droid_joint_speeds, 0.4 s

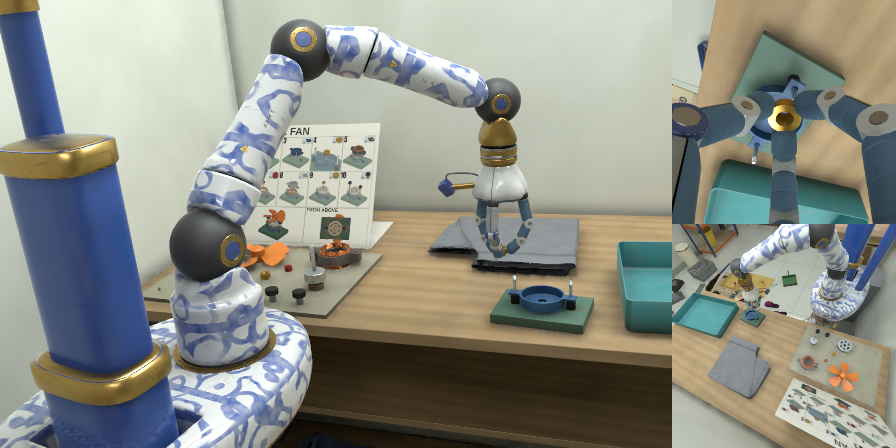R joints 7 38 -47 91 28 65 -64, 438 -315 132, -2 0 -100, 100 5 -2, 16, tips 0 -16 146, 14 8 146, -14 8 145. Torso joints 483. Base. Camera -686 -712 595, 80 52 -32, 51 -85 -10

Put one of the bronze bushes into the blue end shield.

[0.41, 0.42, 0.17, -0.58, 0.12, 0.15, -0.08, 0.99, 0.000, 0.000, 0.000, 0.000, 0.000, 0.000, 0.000, 0.000, 0.000, 0.000, 0.000, 0.000, 0.000]
